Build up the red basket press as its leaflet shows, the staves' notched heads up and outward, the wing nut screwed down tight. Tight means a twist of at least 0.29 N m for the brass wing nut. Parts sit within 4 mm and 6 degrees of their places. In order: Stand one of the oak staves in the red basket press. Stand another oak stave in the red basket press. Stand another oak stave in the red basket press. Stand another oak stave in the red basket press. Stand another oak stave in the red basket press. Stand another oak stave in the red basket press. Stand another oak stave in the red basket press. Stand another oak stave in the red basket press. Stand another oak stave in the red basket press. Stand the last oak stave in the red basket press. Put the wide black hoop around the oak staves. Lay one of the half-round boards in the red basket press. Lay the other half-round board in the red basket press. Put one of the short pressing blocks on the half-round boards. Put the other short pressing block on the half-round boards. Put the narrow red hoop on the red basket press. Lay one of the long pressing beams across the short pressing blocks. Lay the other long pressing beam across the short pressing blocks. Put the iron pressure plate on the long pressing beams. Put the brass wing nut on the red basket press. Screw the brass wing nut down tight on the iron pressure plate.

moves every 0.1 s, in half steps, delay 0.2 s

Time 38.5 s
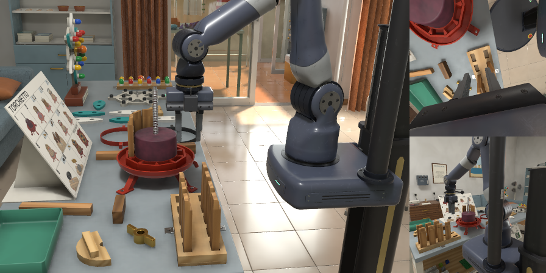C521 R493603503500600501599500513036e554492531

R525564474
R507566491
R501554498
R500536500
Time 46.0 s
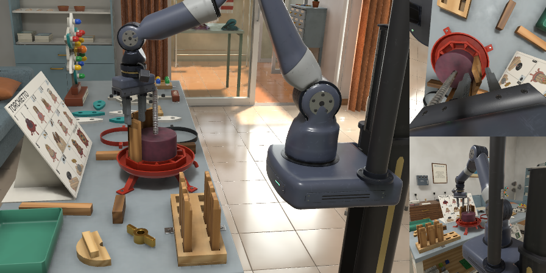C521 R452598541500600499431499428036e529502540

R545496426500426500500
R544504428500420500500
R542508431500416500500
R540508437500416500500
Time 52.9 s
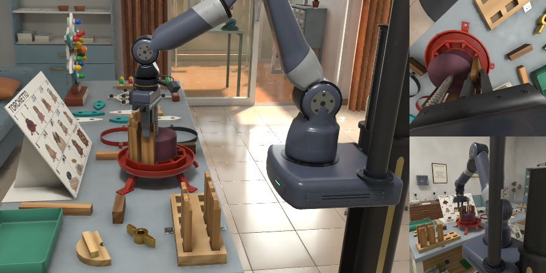C521 R460609537500600499482499402015e530501539

hold
hold
hold
hold
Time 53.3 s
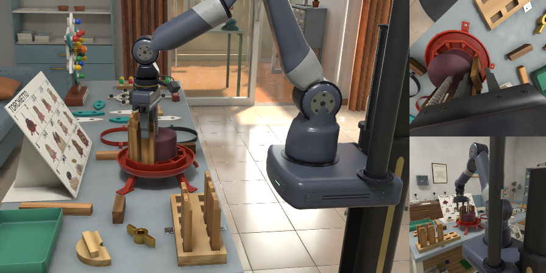C521 R460609537500600499482499402036e530501539

R502486501
R502464501
R504446498500502500500
R507438495499504502500
R518446481500510500500
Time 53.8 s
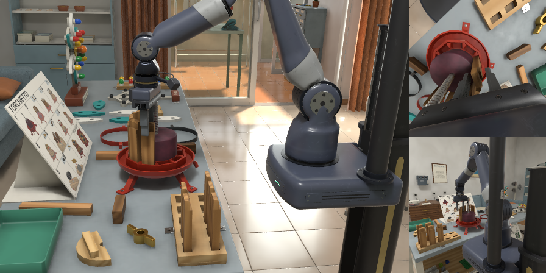C521 R460604537500600499482499402036e533500539

R534464460500520500500
R550484437500532500500
R562498422500546500500
R569510412500558500500
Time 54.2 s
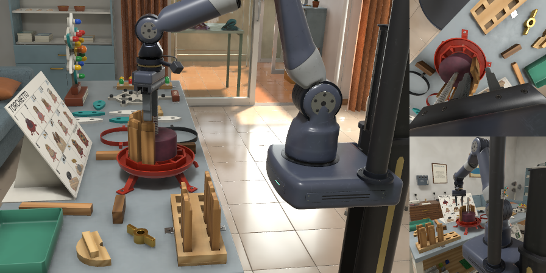C521 R465595530499600499470499404036e542496537

R572516409500568500500
R573518407498572499500
R572520409498572499500
R571524411498570499500
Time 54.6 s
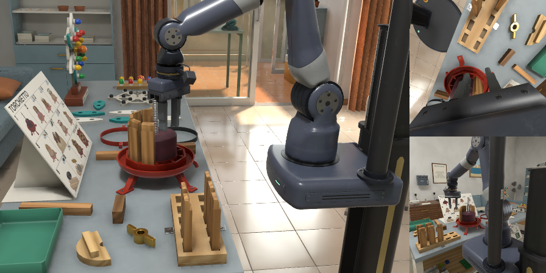C521 R480597510499600500431500428036e550493532

R571528411498566499500
R563534420498554499500
R553542433498540499500
R535550456498526499500
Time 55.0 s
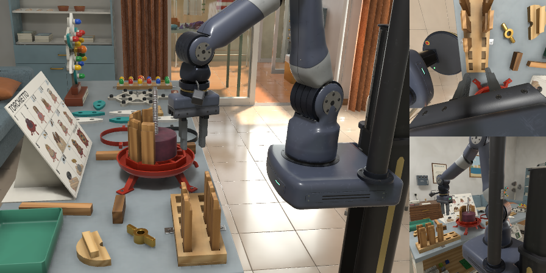C521 R496603490500600501404500470036e553493525

R516562480497514500500
R504564495
R500552500
R500534503
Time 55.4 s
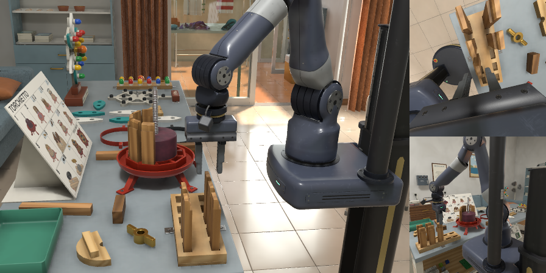C521 R502615482500600500401500487036e548496518

hold
R502502501500500500500
R500498500
hold
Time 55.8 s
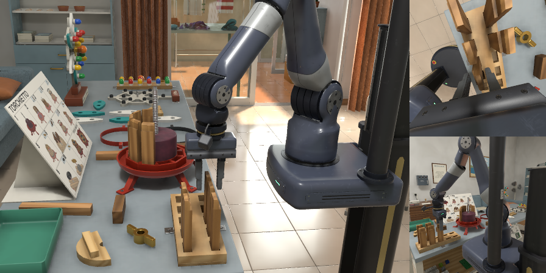C521 R502621482500600500401500487036e545498516

R500498503500500500464
hold
hold
hold
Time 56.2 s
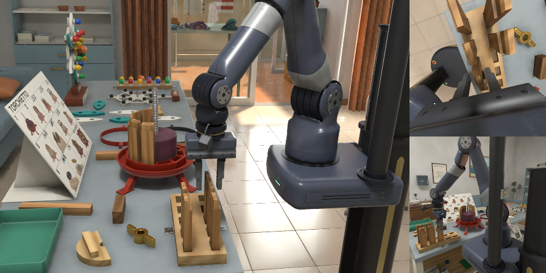C521 R502621482500600500401500487029e545498516

hold
hold
R500486500
R502464501
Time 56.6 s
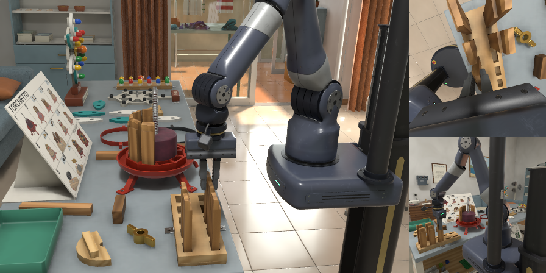C521 R502621482500600500401500487015e545498516

R500436503500498500500
R500412503500492500500
R502392504500486500500
R503382502500480500500
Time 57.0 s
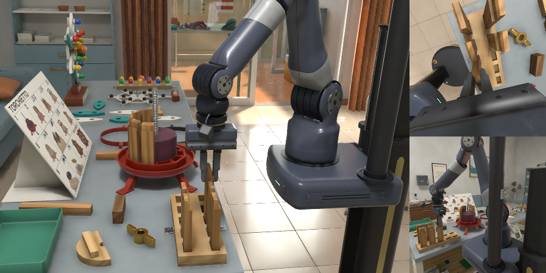C521 R502611482500600500401500486015e553494522

R501384508500478500500
R499396520501476498500
R497422546501476498500
R493454576500474500500
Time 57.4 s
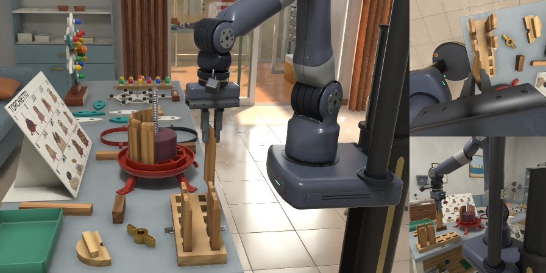C521 R502586483499600500404499471015e564490531

R490478599500470500500
R491492615501468498500
R484500620503466500500
R473502621503462500500
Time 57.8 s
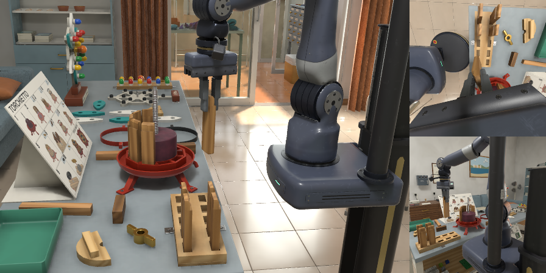C521 R500577501500600499413500451015e572489539

R461502614503462500500
R448502612503462500500
R440500611502462501500
R436500610502462501500
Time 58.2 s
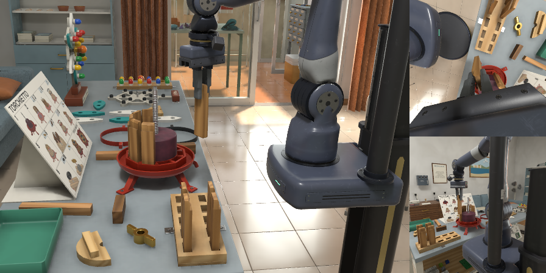C521 R494577526500600500430500429015e571489540

R438500607503464500500
R437502606503466500500
R438504604502468501500
R439508602502472501500
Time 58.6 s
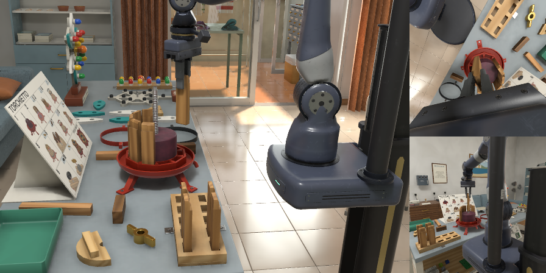C521 R481577550500600500453500412015e559491543

R449528587502476501500
R463556560502480501500
R478576534502482501500
R490588515500484500500
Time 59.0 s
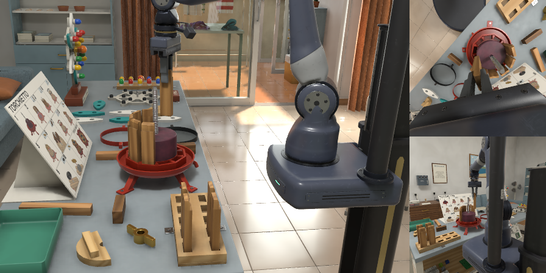C521 R470581570500600500471500404015e546495549

R498580503500490500500
R500560500502494501500
R501538498
hold
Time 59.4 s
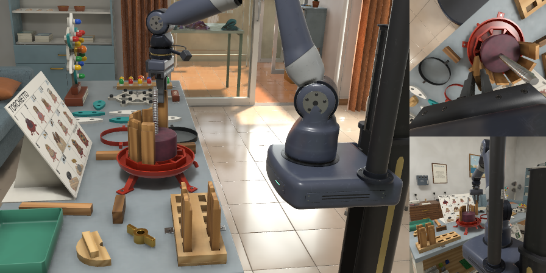C521 R468599573500600501481501402015e538498552

hold
hold
hold
R501502498498500499500
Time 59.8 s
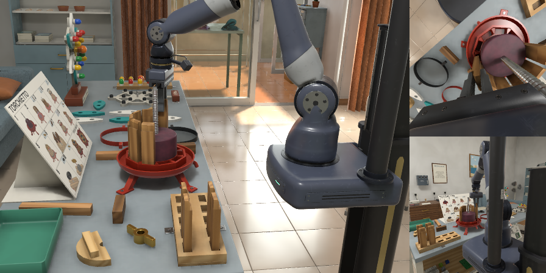C521 R468602573500600501482501402015e537498552

R504508495
R502516497
R501520498
R503520500
R503518500
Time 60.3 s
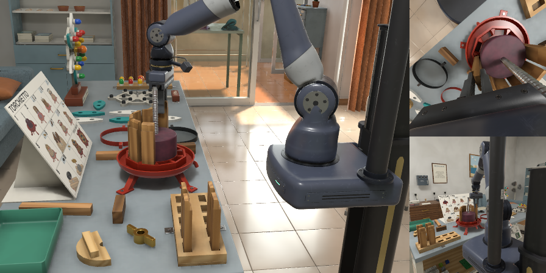C521 R468605572500600500482500402015e536499552

R502518501
R500516500
R500510500
hold
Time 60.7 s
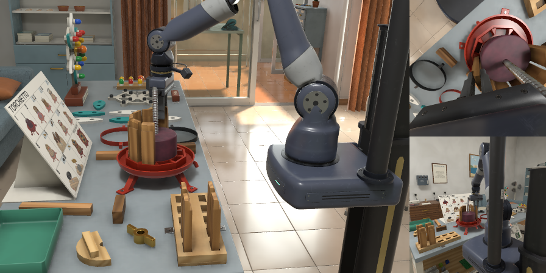C521 R468609572500600500482500402015e534500553

hold
R503500500500500500521
hold
hold
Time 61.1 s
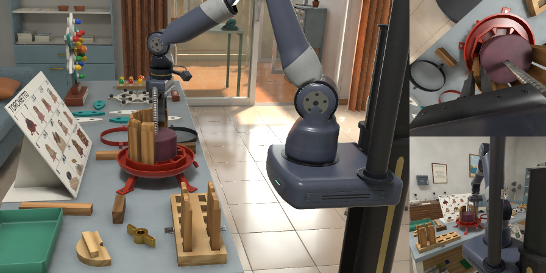C521 R468610572500600500482500402018e534500553

hold
hold
hold
R500484500
R500460500
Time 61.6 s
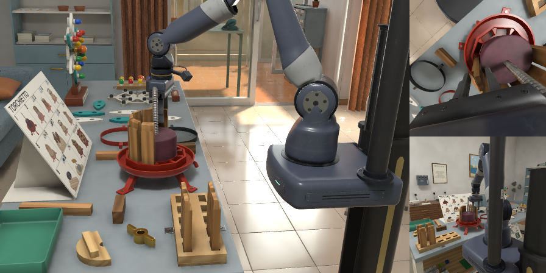C521 R468610572500600500482500402036e534500553

R504442498500502500500
R512436494500504500500
R530444481500508500500
R556460458500514500500
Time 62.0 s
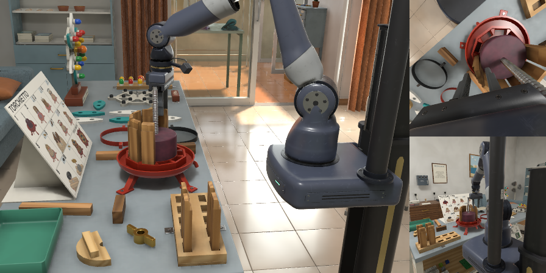C521 R468601572500600500481500402036e539497551

R580480441500520500500
R593496431500528500500
R595504422498534499500
R591510411498538499500
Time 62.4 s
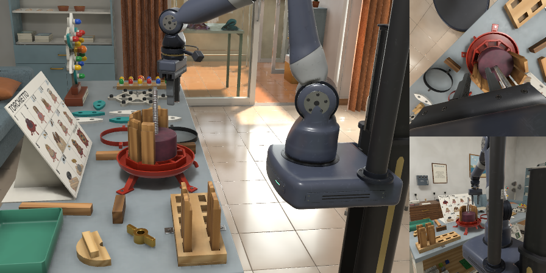C521 R482593561500600501469501405036e556491545

R574512400498540499500
R555514388498544499500
R532514382497546500500
R510514375497546500500
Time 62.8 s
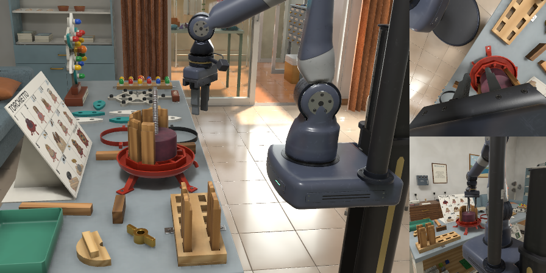C521 R499595540500600501442501418036e570489541

R491512376498546499500
R477512375498546499500
R471512375497544500500
R470512377497542500500
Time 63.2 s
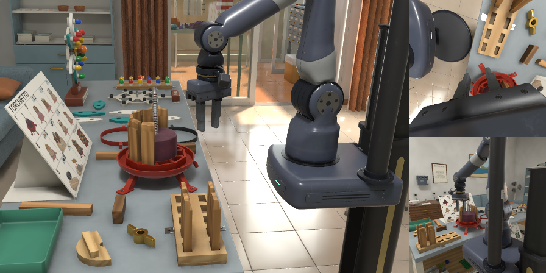C521 R500598513500600501417501444036e563490536

R470514377497540500500
R470518374497536500500
R472526384497530500500
R476536402497522500500
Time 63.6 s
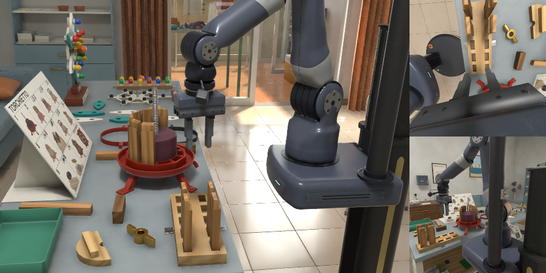C521 R494601486500600501404501472036e550495523

R482548430499514502500
R490562461499508502500
R496566486497504500500
R498556499
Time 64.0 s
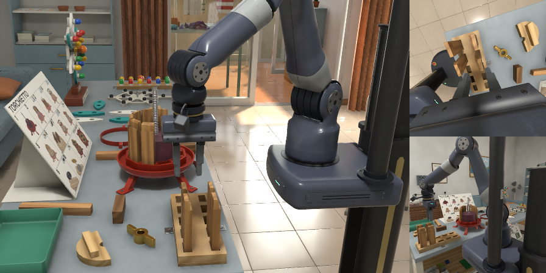C521 R489610468500600501401500486036e541502510

R499536502
hold
R502502501
hold
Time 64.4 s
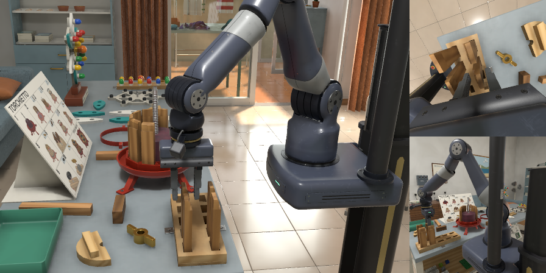C521 R489621467500600500401500487036e537505507

hold
R500500503500500500464
hold
hold
hold
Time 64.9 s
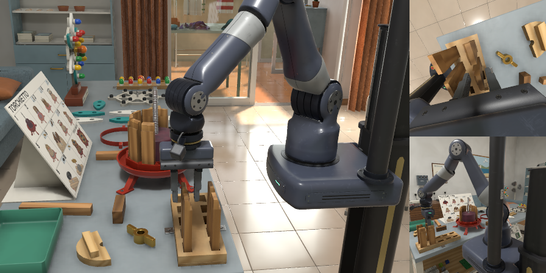C521 R489621467500600500401500487030e537505507

hold
hold
R502484501
R502460501
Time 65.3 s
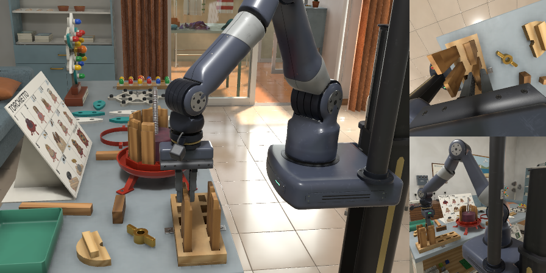C521 R489621467500600500401500487016e537505507

R500436513500498500500
R498420534500496500500
R494416562500492500500
R492426591500488500500
